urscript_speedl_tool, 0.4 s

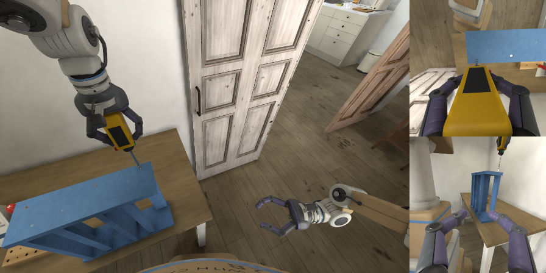R 183 565 165, -100 -1 -4, -4 -3 100, 39, tips 0 -27 146, 0 28 146. L -207 316 274, -1 100 -1, -92 -1 -38, 34, tips 0 25 145, 0 -26 146. Base. Camera 814, 0 75 66, 100 0 0

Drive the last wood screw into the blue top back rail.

speedl(in_tool([0.000, 0.001, 0.000, 0.00, 0.00, 0.00]), a=5) # right
rq_move(177) # right
set_thumb([0.000, 0.000, 0.000]) # right
set_index([0.000, 0.000, 0.000]) # right
speedl(in_tool([-0.003, -0.003, -0.010, 0.00, 0.00, 0.00]), a=5) # left
rq_move(215) # left
set_thumb([0.000, 0.000, 0.000]) # left
set_index([0.000, 0.000, 0.000]) # left
set_base([0.000, 0.000, 0.000])
